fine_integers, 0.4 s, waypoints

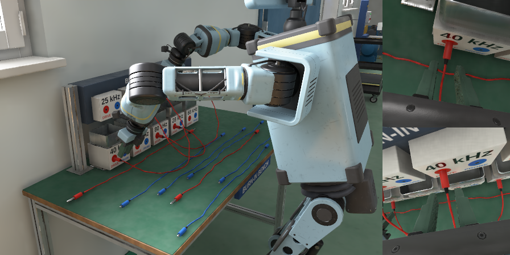R 620 -34 276, 49 11 -86, 1 -99 -11, 26. L 597 252 83, 49 0 -87, 0 -100 0, 26. Base. Camera -240 1129 624, 49 -80 -35, -85 -52 0
62036,-3357,27639,-29267,235,-7748,2626,59705,25152,8268,30385,-26,7940,2617,0,0,0

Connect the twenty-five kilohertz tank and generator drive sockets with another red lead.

54128,-4857,30033,-29775,432,-7366,2626,49977,26857,12521,30533,171,7454,2617,-20,-6,-1
